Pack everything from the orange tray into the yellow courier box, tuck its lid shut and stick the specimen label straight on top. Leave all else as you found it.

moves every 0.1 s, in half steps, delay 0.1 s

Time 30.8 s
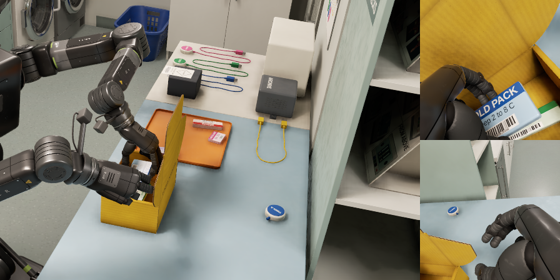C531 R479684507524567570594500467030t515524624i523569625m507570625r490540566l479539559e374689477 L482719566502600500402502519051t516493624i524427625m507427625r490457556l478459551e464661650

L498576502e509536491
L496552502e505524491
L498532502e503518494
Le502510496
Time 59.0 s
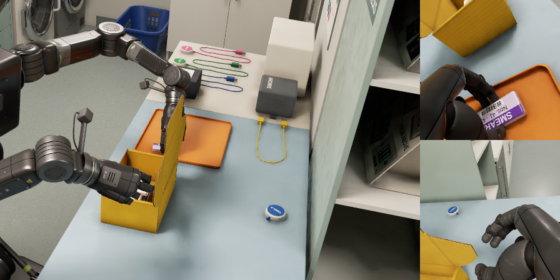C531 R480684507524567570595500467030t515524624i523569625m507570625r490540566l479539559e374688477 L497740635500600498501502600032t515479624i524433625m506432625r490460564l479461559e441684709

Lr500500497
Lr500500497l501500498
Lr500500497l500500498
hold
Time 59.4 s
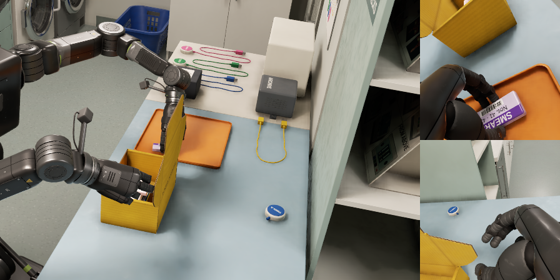C531 R480684507524567570595500467030t515524624i523569625m507570625r490540566l479539559e374688477 L497740635500600498500502600031t515479624i524433625m506432625r490460560l479461555e441684709

L498494498r500499497l500500498
L496474498498498500500
L495452494498492500500
L490434483500474498500r499499499l500499499
L482430468500456500500
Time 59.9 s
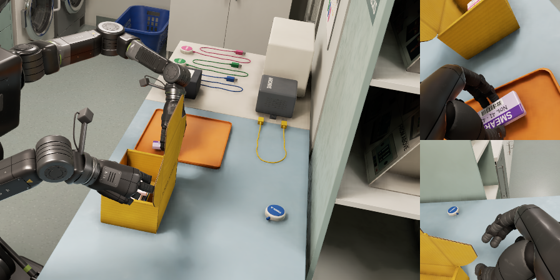C531 R480684507524567570595500467030t515524624i523569625m507570625r490540566l479539559e374688477 L497736635500600497498503600031t515479624i524433625m506432625r491459558l479461553e441684710

L477432458500442500500
L477438456500438500500r500499499l500499499
L477444450500436500500e504480498
L476446442500434500500e517474486
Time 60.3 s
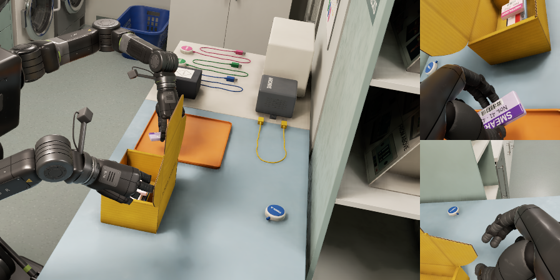C531 R479684507524567570595500467030t515524624i523569625m507570625r490540566l479539559e374688477 L493724628501600498465502594031t515479624i524433625m506432625r490459557l478459552e438682712

L474448430498434500500e531466467
L473454420498436500500t501481496r500499499l500499499e547460447
L474464408500442500500e560446423
L473474398500448500500
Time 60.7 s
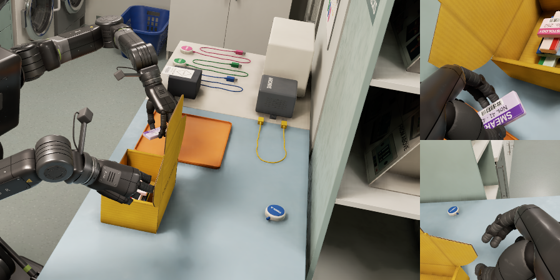C531 R479684507524567570595500467030t515524624i523569625m507570625r490540566l479539559e374688477 L489714615502600498429503570031t515479624i524433625m506432625r490458556l478459551e443675707

L474484392500458500500
L476494390498464500500
L478500392500468500500
L478500390500470500500e540460367
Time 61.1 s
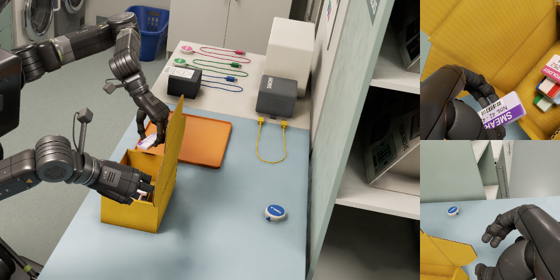C531 R480684507524567570595500467030t515524624i523569625m507570625r490540566l479539559e374689477 L485711595502600499411502546031t515478624i524433625m506432625r490457555l478458551e456665687

L478500392500472500500e528462362
L479500398498472500500
L483500417498478500500
L488500441500484500500
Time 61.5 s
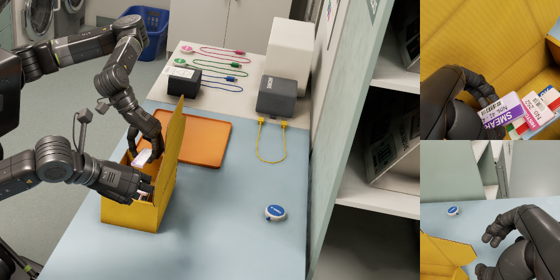C531 R479684507524567570594500467030t515524624i523569625m507570625r490540566l479539559e374688477 L481712573502600499404502527031t515478624i524433625m506432625r490457555l478458551e462658660

L493498469
L495498490498496498500
hold
hold
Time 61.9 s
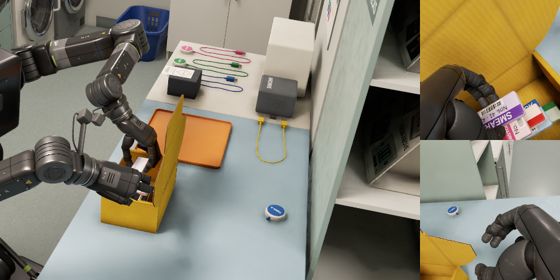C531 R479684507524567570595500467030t515524624i523569625m507570625r490540566l479539559e374688477 L480712565502600500402502520031t515478624i524433625m506432625r490457555l478458551e463658650

hold
hold
hold
L500498504
hold
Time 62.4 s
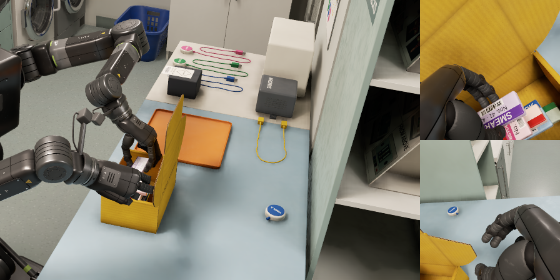C531 R479684507524567570594500467030t515524624i523569625m507570625r490540566l479539559e374688477 L480712565503600499402503520031t515478624i524433625m506432625r490457555l478458551e463658650

L500498504
hold
hold
L498524502502500502500
L498548502t503481495i498510497m500507498
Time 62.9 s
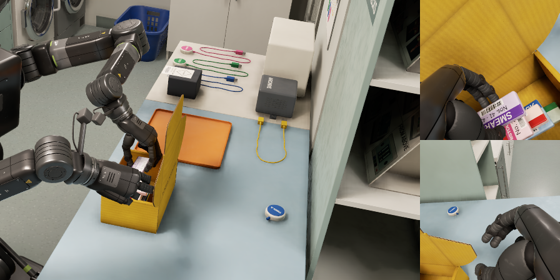C531 R479684507524567570595500467030t515524624i523569625m507570625r490540566l479539559e374688477 L480712566503600499402503520031t515478624i524433625m506432625r490457555l478458551e463658650

L498562502e509528493
L498558502e507522491
L498546502
L498530502
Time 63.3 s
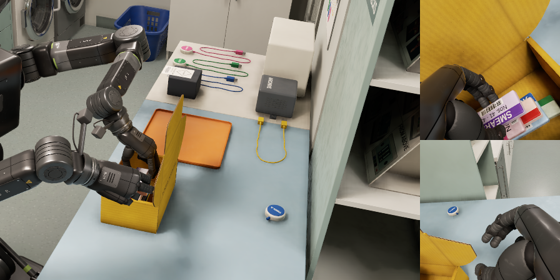C531 R479684507524567570594500467030t515524624i523569625m507570625r490540566l479539559e374689477 L480723566502600500402502520031t515478624i523432625m506432625r490457555l478458551e464662649

L498514502
hold
hold
hold
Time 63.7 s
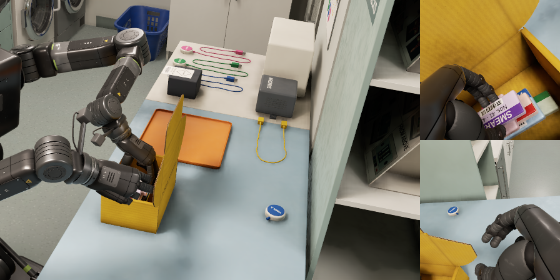C531 R479684507524567570594500467030t515524624i523569625m507570625r490540566l479539559e374688477 L480727566502600500402502520031t516478624i523432625m506432625r490457555l478458551e465664649

R498498502500502502500 Lt500491498i499506499m500504499
L500500502500502500500t500500501i500501500m500501500
L500500502500500500500t500501500i500499500m500499500
R498498502500498498500 L498496502t500501500i500498500m500498500
L496474502500498500500t500501500i500497500m500497500
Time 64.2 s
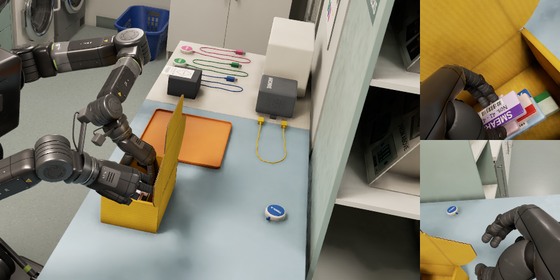C531 R479684507524567570594501467030t515524624i523569625m507570625r490540566l479539559e374688477 L480727566502600500402502520034t515480624i523431626m506431625r490457555l478458551e465664649

L497446506t500502500i500497500m500497500
R498496502 L500418522492498501500t500503500i500497500m500497500
L503408544484498502500t500501500i500496500m500496500r500501504l501502503e487472568
L508422576474496505500l500501503e484490612
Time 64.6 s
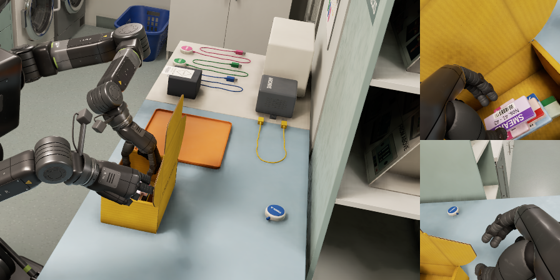C531 R479684507524567570595500467030t515524624i523569625m507570625r490540566l479539559e374689477 L480716568501600497402502519040t515482624i523427626m506427625r490457555l478458551e464661651

L515442601466494506500r500502507l501502506e476514649
L518460615462494506500r500501503l500501503e463536665
L518460617460494506500r500500502l501502503e447546663
L518460615460494506500r500500502l501501503e432554656
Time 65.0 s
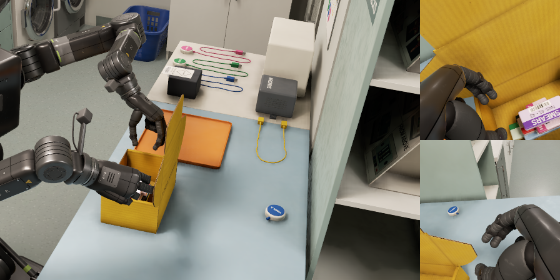C531 R479684507524567570595500467030t515524624i523569625m507570625r490540566l479539559e374689477 L483705586499597475401503515042t515482624i523425626m506425625r490459562l478460556e459662678

L522460612460494506500
L533458605458494506500r500500502
L546456594459494508500r500500502l500500501
L564452572460494506500
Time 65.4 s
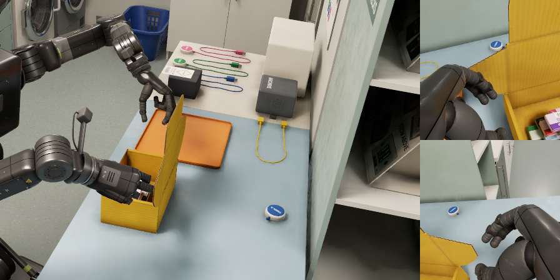C531 R479684507524567570594500467030t515524624i523569625m507570625r490540566l479539559e374689477 L488697606497586449401502510042t515482624i523425626m506425625r490459564l479461559e444674705

R502500500 L572454549464494506500
R515502508 L561466526474496505500r500500501
R530504521 L545476509482498502500
R542512536 L538488494488498501500
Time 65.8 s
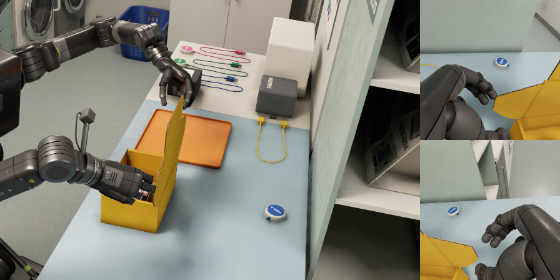C531 R481684508524567570594500467030t515524624i523569625m507570625r490540566l479539559e375689477 L501689615495573432400500507042t515482624i523425626m506425625r490459566l479461559e437679713

R543520544 L539494484488496501500
R533526541 L529506473490498501500
R520524532 L515516468
R506514517 L501512476
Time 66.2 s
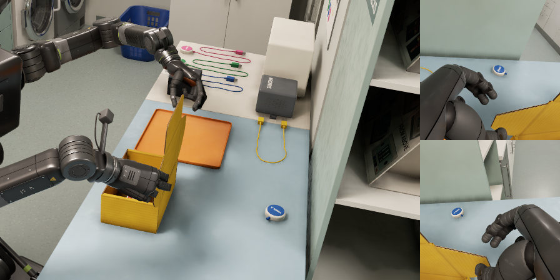C531 R489689516524567570595500467030t515524624i523569625m507570625r490540566l479539559e383690482 L508689611495568426400499506042t515482624i523425626m506425625r490459566l479461559e440679710

L497504490
hold
hold
hold
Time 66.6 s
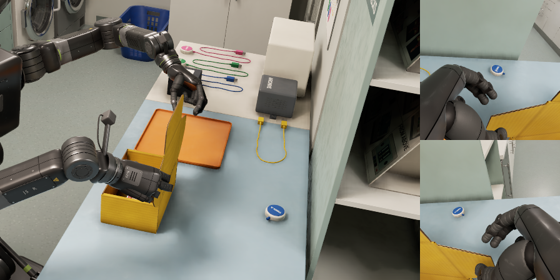C531 R490690518524567570595500467030t515524624i523569625m507570625r490540566l479539559e383691482 L508690609495567426400500506042t515482624i523425626m506425625r490459566l479461559e441679709

L498498498
hold
R496498498 L495496494e500494496
Le500494496
hold
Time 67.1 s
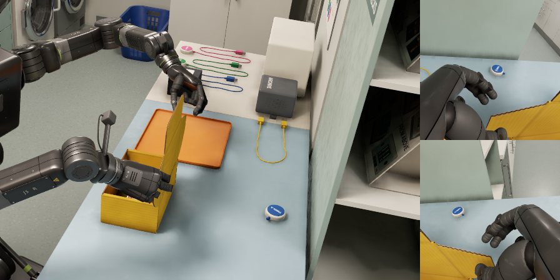C531 R490690518524567570594500467030t515524624i523569625m507570625r490540566l479539559e383691482 L508690609495567426400500506042t515482624i523425626m506425625r490459566l479461559e441678709

R496500498
hold
hold
R496496496 L498496496
R495496490500502500500 L499496490 B499500503
